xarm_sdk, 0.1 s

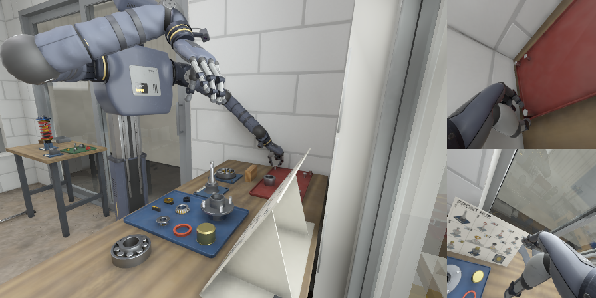R 567 -101 419, 0 0 -100, 100 0 0, 96, tips 15 -12 123, 21 106 124, 4 106 125, -13 107 122, -28 104 102. L 388 642 38, -14 27 -95, -88 -47 0, 15, tips 15 -26 124, 15 -67 125, 6 -43 74, -10 -40 66, -21 -39 59. Base. Camera 965 -471 426, -65 72 -24, 74 67 2
right.set_servo_cartesian([567.4, -100.7, 418.6, -180.0, 0.0, 90.0])
right.set_gripper_position(850)
right.move_thumb(14.9, -12.0, 123.1)
right.move_index(21.1, 105.6, 124.2)
right.move_middle(3.9, 106.3, 125.3)
right.move_ring(-12.6, 106.7, 121.6)
right.move_little(-28.2, 104.4, 102.2)
left.set_servo_cartesian([387.7, 642.0, 38.3, 179.8, 17.7, -62.3])
left.set_gripper_position(130)
left.move_thumb(15.4, -25.7, 124.3)
left.move_index(15.3, -67.4, 125.5)
left.move_middle(6.2, -43.5, 74.0)
left.move_ring(-10.2, -39.9, 66.0)
left.move_little(-21.3, -39.1, 59.4)
base.move(0.0, 0.0, 0.0)

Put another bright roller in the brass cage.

right.set_servo_cartesian([567.4, -100.9, 418.6, -180.0, 0.0, 90.0])
left.set_servo_cartesian([387.8, 642.2, 31.1, 179.8, 17.8, -62.3])
left.set_gripper_position(134)
left.move_thumb(15.6, -25.7, 123.9)
left.move_index(15.1, -67.4, 125.4)
left.move_middle(6.1, -43.7, 74.0)
left.move_ring(-10.2, -39.8, 65.9)
left.move_little(-20.9, -38.9, 59.1)
base.move(0.1, 0.0, 0.0)
